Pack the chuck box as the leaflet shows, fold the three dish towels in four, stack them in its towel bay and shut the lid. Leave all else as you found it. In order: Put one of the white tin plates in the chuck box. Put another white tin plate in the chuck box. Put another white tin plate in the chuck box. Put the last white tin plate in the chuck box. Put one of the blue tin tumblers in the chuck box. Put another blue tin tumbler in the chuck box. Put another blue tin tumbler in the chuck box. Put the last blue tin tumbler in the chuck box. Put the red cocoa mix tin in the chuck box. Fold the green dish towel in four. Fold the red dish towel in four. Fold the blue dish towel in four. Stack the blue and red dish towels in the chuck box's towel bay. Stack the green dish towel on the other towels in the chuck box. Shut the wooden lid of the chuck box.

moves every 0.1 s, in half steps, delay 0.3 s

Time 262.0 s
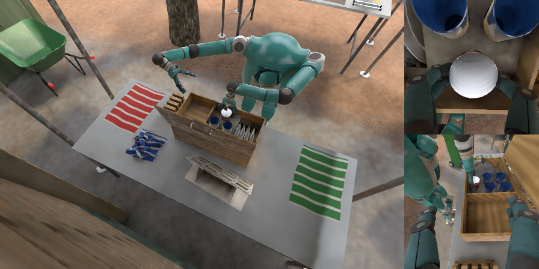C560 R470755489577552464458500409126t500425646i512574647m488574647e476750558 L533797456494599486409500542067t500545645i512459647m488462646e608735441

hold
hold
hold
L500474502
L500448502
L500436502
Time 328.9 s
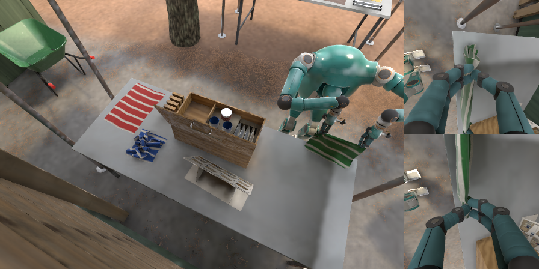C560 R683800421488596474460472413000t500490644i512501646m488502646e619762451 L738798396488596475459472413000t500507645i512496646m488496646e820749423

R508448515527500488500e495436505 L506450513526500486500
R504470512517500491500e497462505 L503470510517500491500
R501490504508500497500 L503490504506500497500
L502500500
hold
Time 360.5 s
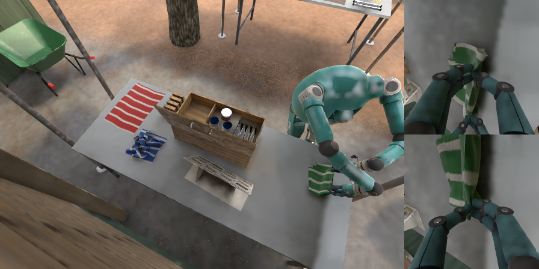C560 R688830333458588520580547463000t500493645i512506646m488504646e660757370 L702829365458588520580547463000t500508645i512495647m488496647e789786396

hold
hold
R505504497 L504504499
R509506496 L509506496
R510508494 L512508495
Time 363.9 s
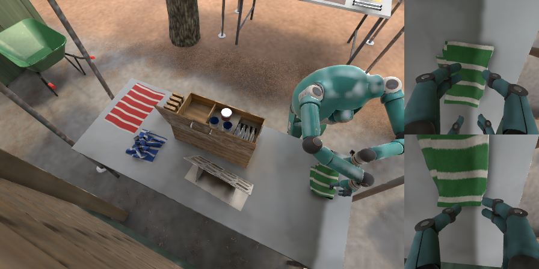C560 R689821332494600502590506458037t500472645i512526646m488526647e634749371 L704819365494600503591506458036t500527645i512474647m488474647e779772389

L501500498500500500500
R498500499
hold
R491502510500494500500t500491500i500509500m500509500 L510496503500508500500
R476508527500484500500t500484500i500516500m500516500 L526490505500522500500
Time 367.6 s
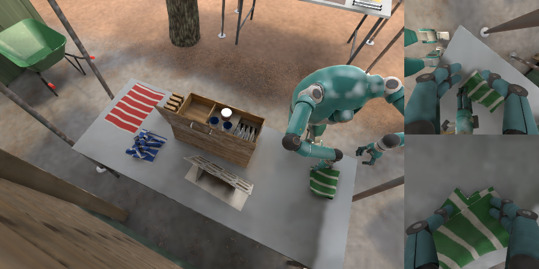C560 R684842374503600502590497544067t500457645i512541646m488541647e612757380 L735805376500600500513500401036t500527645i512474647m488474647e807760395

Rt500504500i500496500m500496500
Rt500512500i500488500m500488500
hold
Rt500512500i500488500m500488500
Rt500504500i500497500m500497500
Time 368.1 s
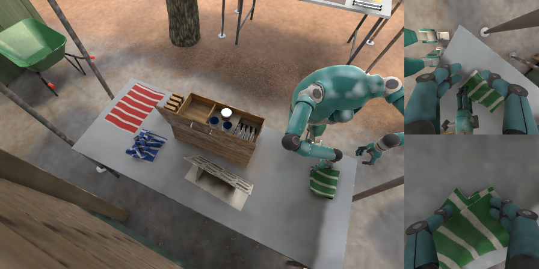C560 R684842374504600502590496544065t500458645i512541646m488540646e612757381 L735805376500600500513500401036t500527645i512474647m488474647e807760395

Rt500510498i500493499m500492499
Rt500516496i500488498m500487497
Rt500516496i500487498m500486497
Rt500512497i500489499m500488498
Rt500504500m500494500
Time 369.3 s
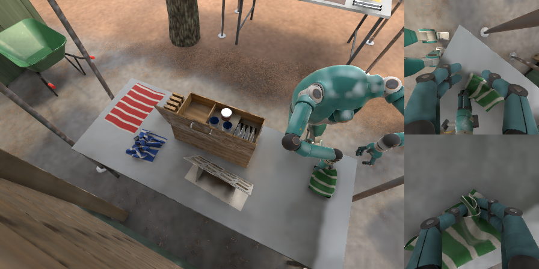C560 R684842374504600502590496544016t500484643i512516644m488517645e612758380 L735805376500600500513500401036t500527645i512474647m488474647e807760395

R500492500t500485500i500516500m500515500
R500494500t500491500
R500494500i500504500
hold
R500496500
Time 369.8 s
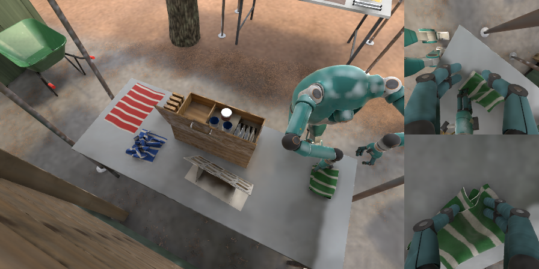C560 R684841374503600502590496544048t500467646i512532647m488532647e612757381 L735805376500600500513500401036t500527645i512474647m488474647e807760395

R498488501500504500500
R496478501499506502500
R494468498499510502500
R494460498499514502500
R494456500499514502500
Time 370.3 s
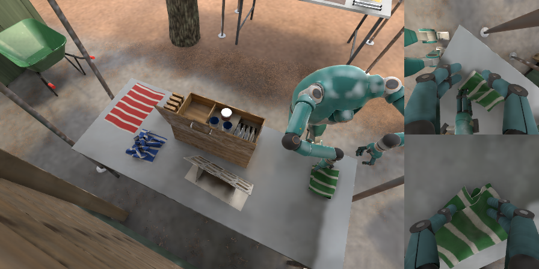C560 R683839374503600502590496543056t500463646i512536646m488536646e611756381 L735805376500600500513500401036t500527645i512474647m488474647e807760395

R492456500499514504500
R492458498499514502500
R494462498499514502500
R496476499
hold
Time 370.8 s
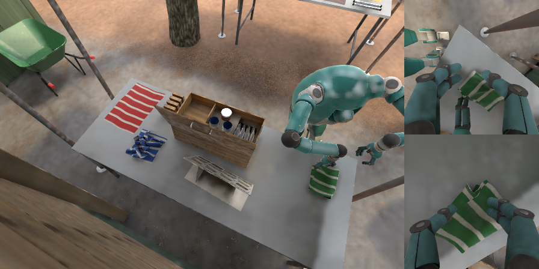C560 R682828373501600500595499532056t500463646i512536646m488536646e609750382 L735805376500600500513500401036t500527645i512474647m488474647e807760395

hold
R500500500
R501498498500504500500t500504500i500496500m500496500 Lt500502500i500498500m500498500
R499484489500516500500t500505500i500495500m500495500 L499490496
R497470481500528500500t500505500i500495500e499478502 L496482493
R496464476500534500500t500505500i500495500m500495500e499474502 L494476492
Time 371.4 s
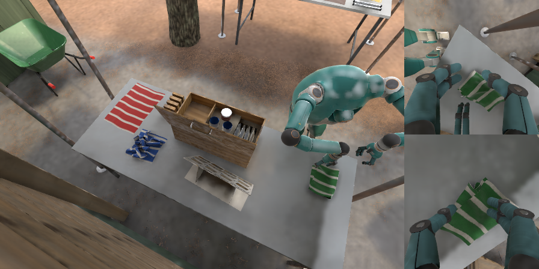C560 R681823373500600500597500526056t500463646i512536646m488536646e608747382 L735805376500600500513500401036t500527645i512474647m488474647e807760395

R496466476500536500500t500502500i500499500m500499500 L494476492e493476494
R496464476500538500500t500507498i500495499m500495499 L494478492500498500500e495470495
R498462477500536500500t500503499i500498500m500498500 L494476490e497468495
R498464477500536500500t500508498i500494499m500494499 L496478491
R498466477500536500500t500498501i500500501m500500501 L496478491500498500500
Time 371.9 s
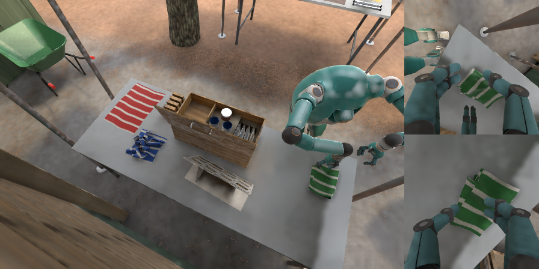C560 R680816368500600500600500502044t500469646i512530647m488530646e608742383 L734801374500600500513500401040t500529645i512472647m488472647e805756394

R501464475501536498500 L496476493
R500464477500536500500 L496478493500498500500
R500464477500536500500 L494478490e493480496
R502466478500536500500 L494478492e493472496
R500464477500536500500 L496478493500498500500e494470498
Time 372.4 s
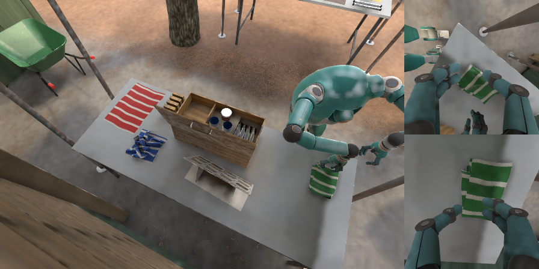C560 R680806362500600500595500468038t500473645i512527647m488528647e608738383 L733795372500600500515500401040t500529645i512472647m488472647e804751392

R503464476500536500500 L496476491e494472498
R503464476500536500500 L494476490500498500500e492476498
R502466478500536500500 L494478492
R502464478498536499500 L494476492
R502466478500536500500 L496478491500498500500
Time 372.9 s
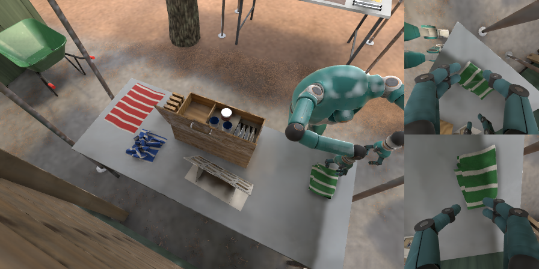C560 R680796355500600500578500438040t500471645i512528647m488528647e610734382 L732788369500600500516500401040t500529645i512472647m488472647e802744392

R503466476500536500500 L496478491
R503464476500536500500e513478499 L496478493500498500500e494474500
R502464478500536500500 L496478493e495466503
R502464478500536500500 L496476491500498500500e493470502
R502466478500536500500 L494478490e492480500
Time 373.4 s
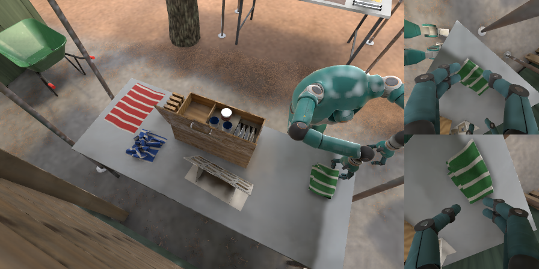C560 R680787349500600500553500415040t500471645i512528647m488528647e613730382 L730782367500600500517500402040t500529645i512472647m488472647e799740391

R502468478498534499500 L494480492
R501482488500520500500 L497486495
R501492496
L500500500
hold
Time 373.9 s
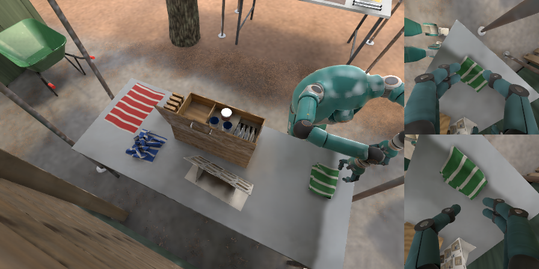C560 R681778343500600500522500402040t500471645i512528647m488528647e617725381 L729776365500600500519500402040t500529645i512472647m488472647e797733391

hold
R500500500
B500500497
B500500488
B500500475
B500500461
B500500450
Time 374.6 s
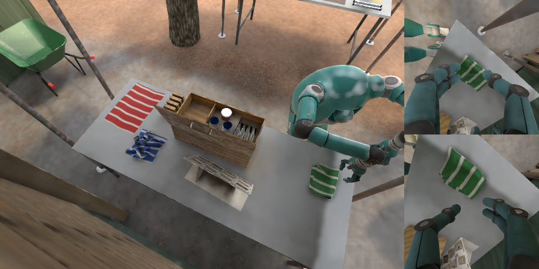C560 R681777343500600500519500402040t500471645i512528647m488528647e617725381 L728775365500600500518500402040t500529645i512472647m488472647e797733391

B500500440
B500500433
B500500427
B500500424
B500500424
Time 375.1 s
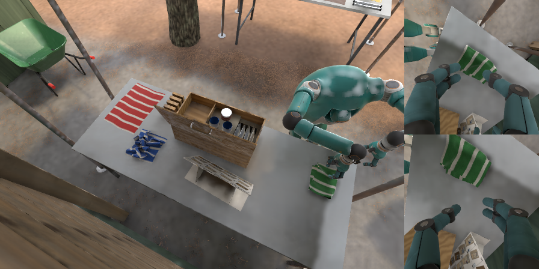C560 R661777348500600500504500400040t500471645i512528647m488528647e604725396 L711775363500600500503500400040t500529645i512472647m488472647e783733378

B500500427
B500500432
B500500438
B500500447
B500500458
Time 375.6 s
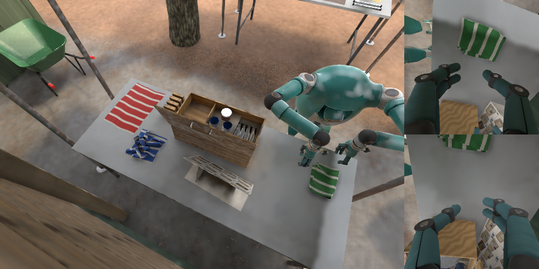C560 R627777366500600500476500403040t500471645i512528647m488528647e586725428 L680775366500600500475500403040t500529645i512472647m488472647e753733361

B500500470
B500500483
hold
B500499500
B500498501
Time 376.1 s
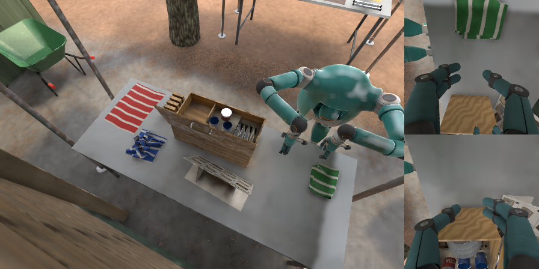C560 R609777383500600500459500409040t500471645i512528647m488528647e579725451 L660775373500600500458500409040t500529645i512472647m488472647e731733355

B500496500
B500495500
B500494500
B500493500
B500492500
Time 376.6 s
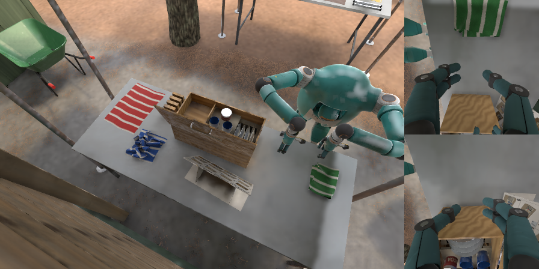C560 R607777384500600500458500409040t500471645i512528647m488528647e578725453 L659775374500600500457500410040t500529645i512472647m488472647e729733355

B500490500
B501489500
B501488500
B500487500
B500486500
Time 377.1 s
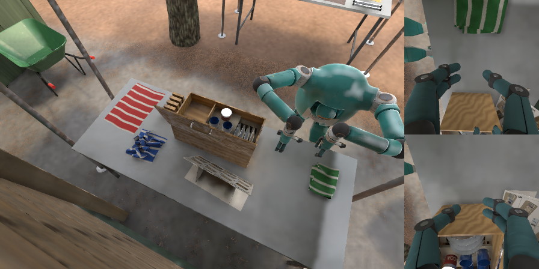C560 R604777386500600500458500409040t500471645i512528647m488528647e575725455 L655775376500600500457500410040t500529645i512472647m488472647e726733357

B500485500
B500483500
B501482500
B501481500
B501480500
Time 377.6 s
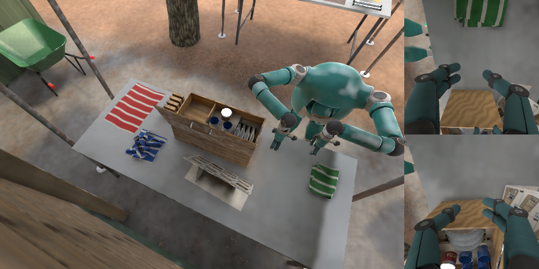C560 R597776390500600500458500409040t500471645i512528647m488528647e568725458 L649775380500600500457500410040t500529645i512472647m488472647e719733360

B500479500
B500478500
B500477500
B501476500
B501475500
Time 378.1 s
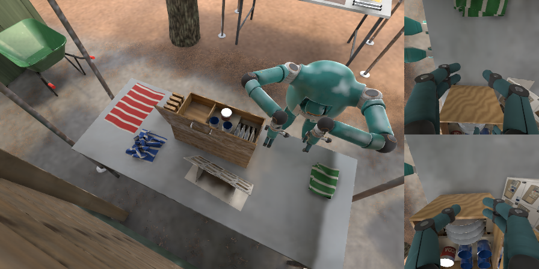C560 R588777394500600500458500409040t500471645i512528647m488528647e559725463 L639775384500600500457500410040t500529645i512472647m488472647e710733365

B501474500
B500473500
B500472500
B501471500
B501470500
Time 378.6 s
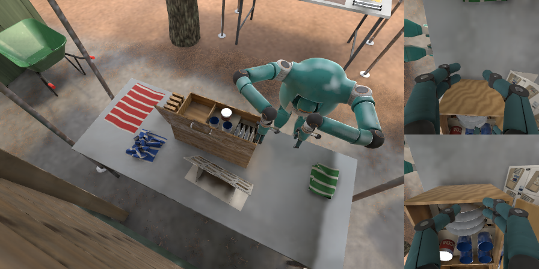C560 R576777400500600500458500409040t500471645i512528647m488528647e547725469 L627775390500600500457500410040t500529645i512472647m488472647e698733371

B501469500
B501469500
B501468500
B500467500
B500466501
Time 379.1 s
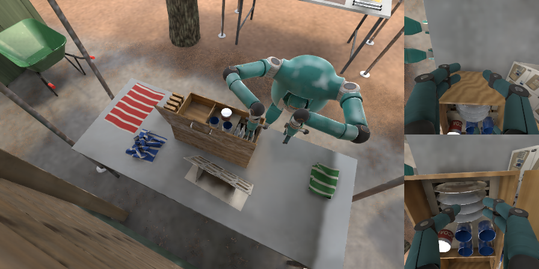C560 R562777408500600500458500409040t500471645i512528647m488528647e533725476 L613775398500600500457500410040t500529645i512472647m488472647e684733379

B501465501
B501465500
B501464500
B501463500
B501463500
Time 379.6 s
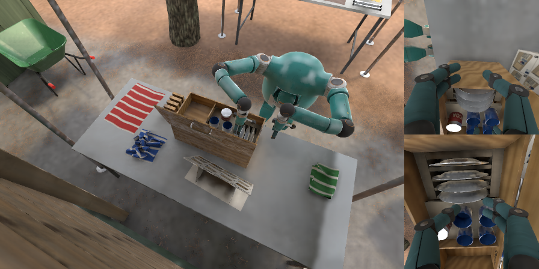C560 R546776416500600500458500409040t500471645i512528647m488528647e517725485 L598775406500600500457500410040t500529645i512472647m488472647e668733387

B501463500
B501462500
B501461500
B501461500
B501461500
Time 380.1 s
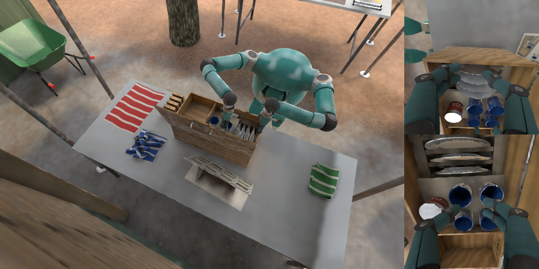C560 R528777425500600500458500409040t500471645i512528647m488528647e499725494 L580775415500600500457500410040t500529645i512472647m488472647e651733396

B501460500
B501460500
B501459500
B501459500
B501459500
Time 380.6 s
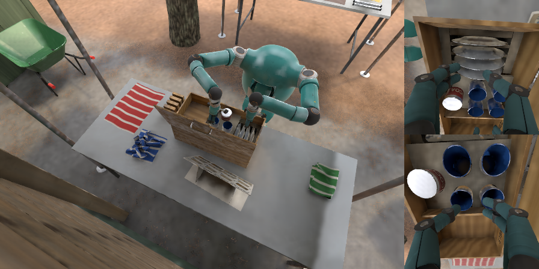C560 R509777435500600500458500409040t500471645i512528647m488528647e480725503 L561775425500600500457500410040t500529645i512472647m488472647e632733406

B500459500
B500459501
B501458501
B501458500
B501458500
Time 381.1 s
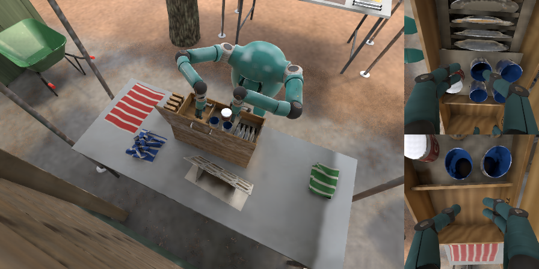C560 R490777445500600500458500409040t500471645i512528647m488528647e461725514 L541775435500600500457500410040t500529645i512472647m488472647e612733416

B501458500
B501458500
B501459500
B501459500
B501459500
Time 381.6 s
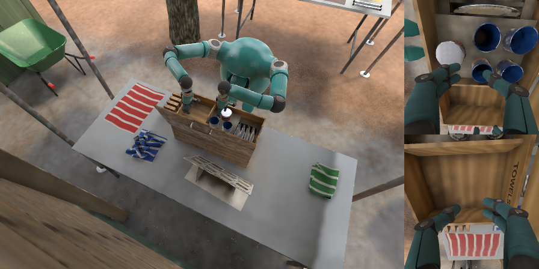C560 R469777456500600500458500409040t500471645i512528647m488528647e440725524 L521775446500600500457500410040t500529645i512472647m488472647e592733427

B501458500
B501458500
B501459500
B501460500
B501460500
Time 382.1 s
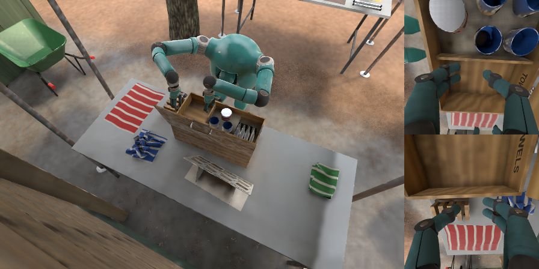C560 R450777466500600500458500409040t500471645i512528647m488528647e420725534 L501775456500600500457500410040t500529645i512472647m488472647e572733437

B501460500
B501460500
B501461500
B501462501
B501462501
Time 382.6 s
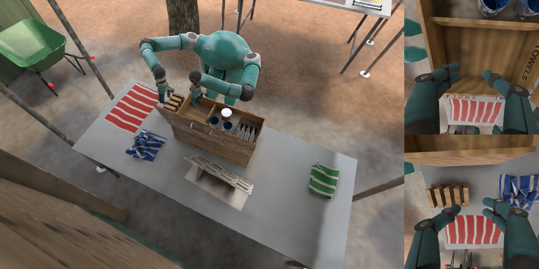C560 R430777476500600500458500409040t500471645i512528647m488528647e401725545 L482775466500600500457500410040t500529645i512472647m488472647e552733447

B501462500
B501462500
B501463500
B500464500
B500465500
